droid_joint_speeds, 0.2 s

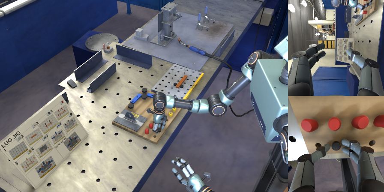R joints 29 -4 75 -4 -103 121, 566 -207 27, 0 0 -100, -50 -86 0, 30, tips 0 -24 145, 12 23 147, -12 24 147. L joints -15 42 117 125 -32 -85, 501 201 255, 65 -76 2, 5 2 -100, 55, tips 0 37 145, 12 -35 146, -12 -35 146. Torso joints 927. Base. Camera 589 884 1283, 4 -74 -67, -100 -3 -3

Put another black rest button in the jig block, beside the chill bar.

[0.00, 0.00, 0.00, 0.00, 0.00, 0.00, 0.83, 0.000, 0.021, 0.001, 0.000, -0.025, 0.000, 0.000, -0.024, 0.000, 0.00, 0.00, 0.00, 0.00, 0.00, 0.00, 0.56, 0.000, 0.000, 0.000, 0.000, 0.000, 0.000, 0.000, 0.000, 0.000, 0.000, 0.000, 0.000, 0.00]
